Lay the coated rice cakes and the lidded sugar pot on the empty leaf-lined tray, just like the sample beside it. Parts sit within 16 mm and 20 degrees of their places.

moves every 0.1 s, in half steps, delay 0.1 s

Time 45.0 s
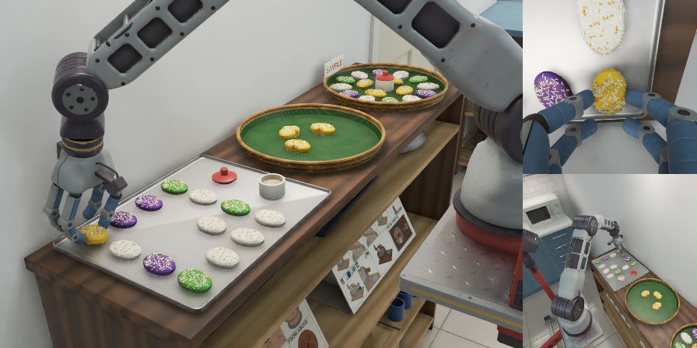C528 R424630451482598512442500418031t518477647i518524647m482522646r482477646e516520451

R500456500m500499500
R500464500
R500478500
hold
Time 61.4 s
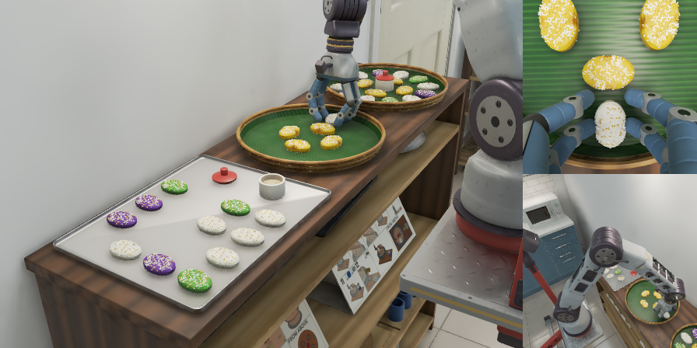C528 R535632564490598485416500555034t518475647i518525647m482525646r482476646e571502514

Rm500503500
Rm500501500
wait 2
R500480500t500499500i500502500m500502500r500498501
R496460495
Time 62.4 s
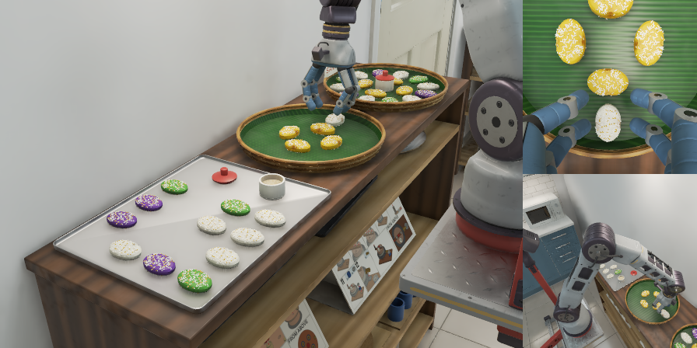C528 R531622560491598485413500550044t518470647i518530647m482531647r482470647e571498507

R418488417502460499500
R416494416502460499500
R416500416500460500500
R418500417500460500500
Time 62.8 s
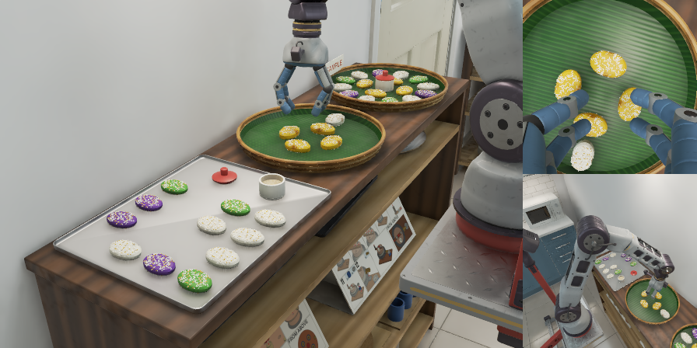C528 R515618544496599485403500525044t518470647i518530647m482531647r482470646e565495498

R416500418500460500500
R415500417500462500500
R415500417500462500500
R416500416501460502500
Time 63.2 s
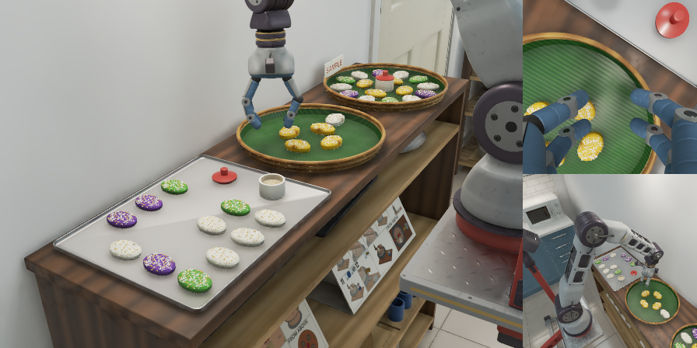C528 R499618526501599485400501497044t518470647i518530647m482531647r482470646e556496491

R418502417500460503500
R418500417500460503500
R416502418500462500500
R415498417500462500500
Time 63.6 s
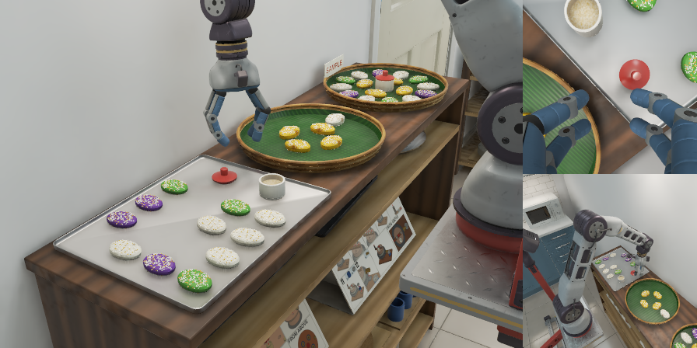C528 R482619509505599486405500469044t518470647i518530647m482531647r482470646e547499484

R415500417500462500500
R418500417501460502500
R418506417501460502500
R419512419500460503500
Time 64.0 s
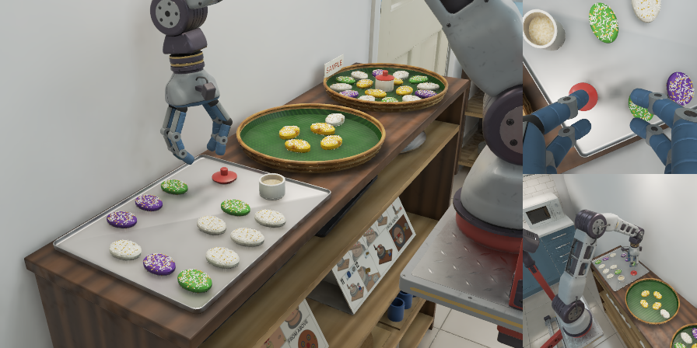C528 R466618492509599489417501444044t518470647i518530647m482531647r482470646e536503477

R428522427500464503500
R440530440500468503500
R459538461500474500500
R478538479500482500500
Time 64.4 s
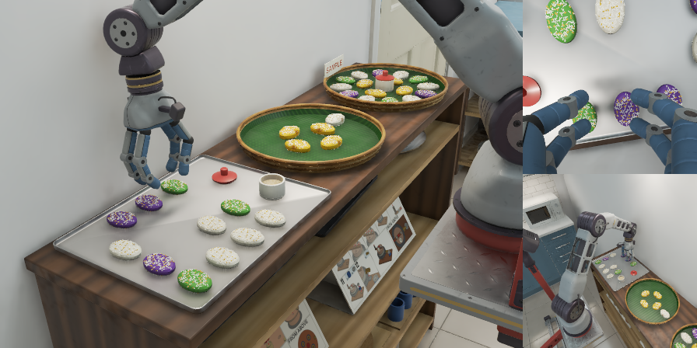C528 R451622477510599492434500425044t518470647i518530647m482531647r482470646e525511470

R492524493
R499508498500496503500
hold
R500500500500500500500
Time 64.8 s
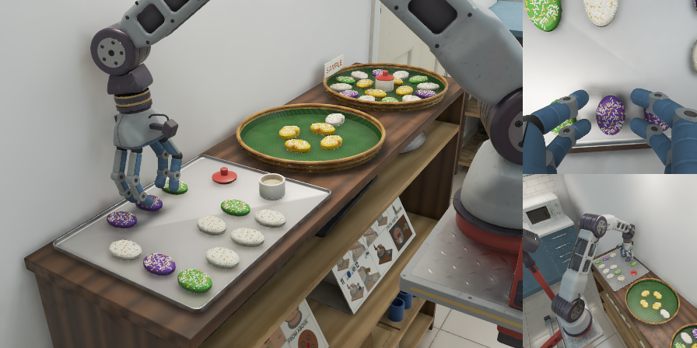C528 R448628474511599492441500419045t518470647i518530647m482531647r482470646e521515469

hold
hold
R502508499500502500500
R500516497500504500500
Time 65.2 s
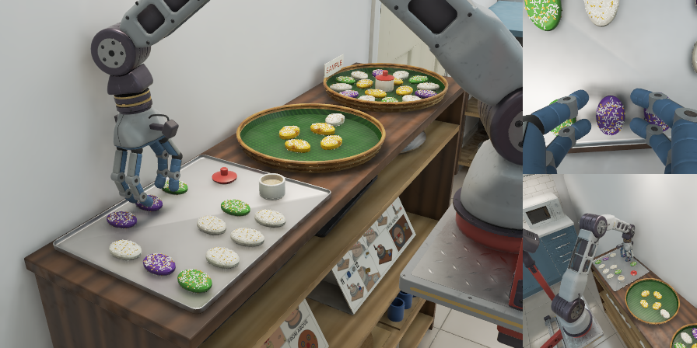C528 R448628474511599492441500419045t518470647i518530647m482531647r482470646e521515469

R500522497500504500500
R500520500
R501516502
R500512500
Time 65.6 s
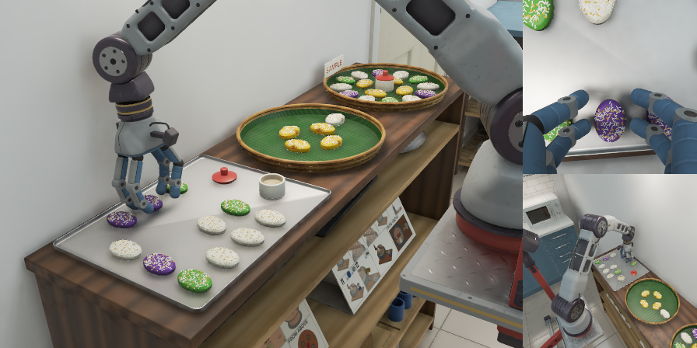C528 R449631473511599492439500421045t518470647i518530647m482531647r482470646e520516469

hold
hold
hold
Rt500503500i500498500m500498500r500501500
Rt500506500i500495500m500495500r500505500
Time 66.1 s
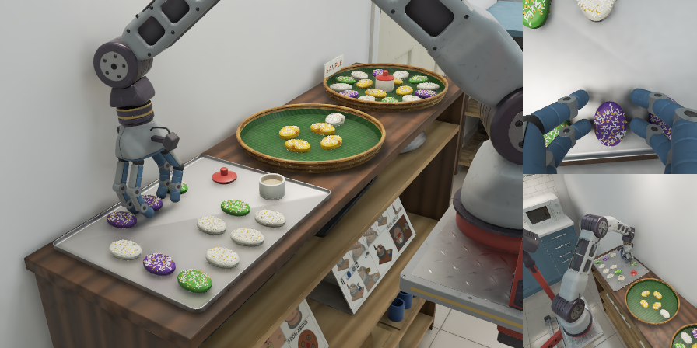C528 R449633473510599492439500421044t518470647i518530647m482531647r482470646e520517469

hold
Rt500504500i500495500m500495500r500505500
Ri500498500m500498500r500501500
Rt500502500i500498500m500498500r500501500
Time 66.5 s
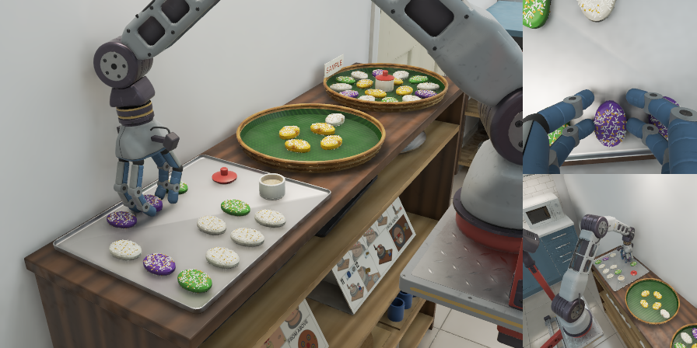C528 R449633473510599492439500420033t518476647i518525647m482526647r482475646e520517469

Rt500501500i500498500m500497500r500502500
R500490500
R500478500r500503500
R500464500
R500456500r500503500
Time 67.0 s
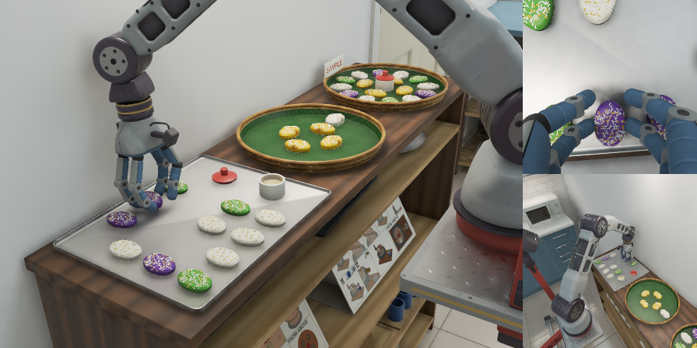C528 R449630473510599492439500421030t518478647i518523646m482524647r482476647e520516469

R500456500
R500464500m500498499
R500480500
Rm500497499
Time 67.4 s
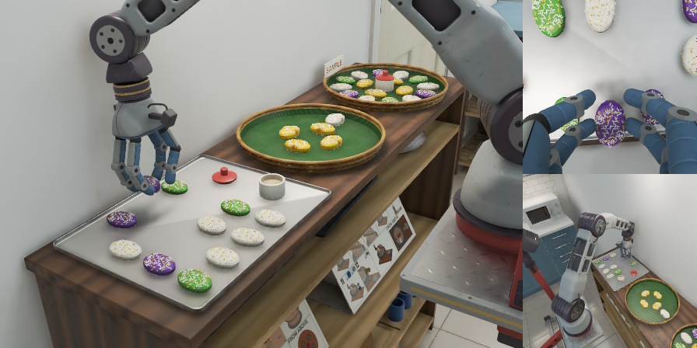C528 R449622473510599492439500421029t518478647i518523646m482524647r482476647e523513468

Rr500503499
hold
R502498503
R511492514500506500500
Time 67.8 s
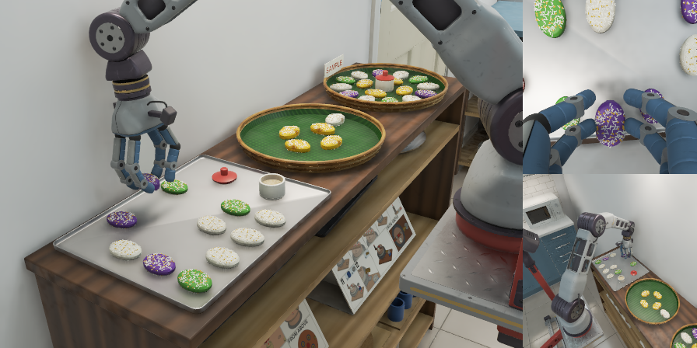C528 R448622473510599492439500420029t518478647i518523646m482523646r482477647e524512468

R522484528500512500500
R540484548500520500500m500497500
R554488567500524500500
R567492582500526500500
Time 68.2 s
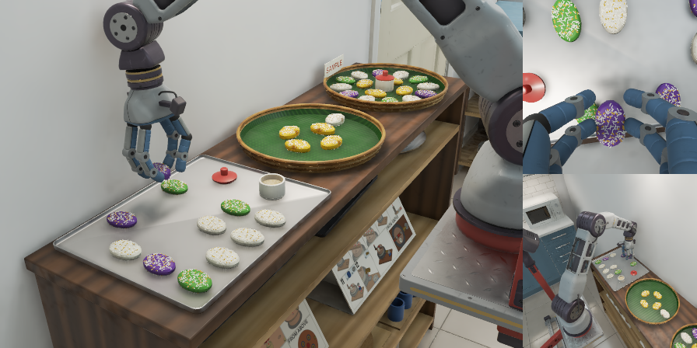C528 R454619481510599491432500427029t518478647i518523646m482523647r482477647e527509471

R572496589500526500500
R575498589500526500500
R576500591500524500500
R574500592500524500500
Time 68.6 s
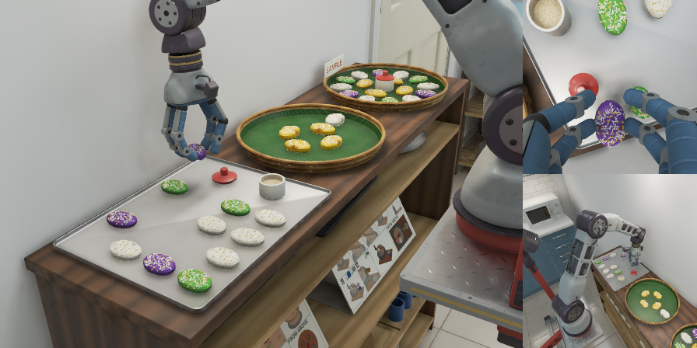C528 R468618499507599489419500441029t518478647i518523646m482523647r482477647e537503479

R574500592502526499500
R575500589502526499500m500498499
R575500589502524499500
R576500591500524500500
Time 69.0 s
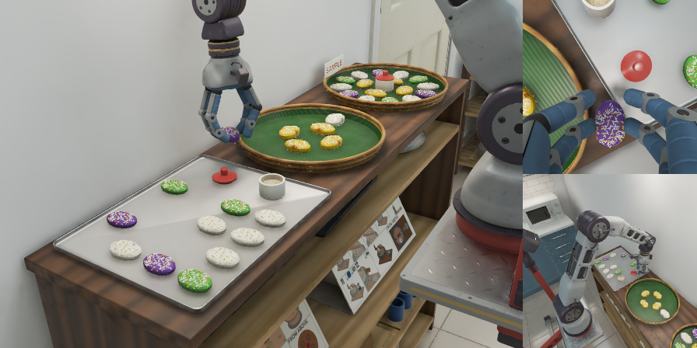C528 R483619518505599488410500456029t518478647i518523646m482523647r482477647e545500487

R574498592500526500500
R576500591502526499500
R575500589502526499500
R575500589502524499500
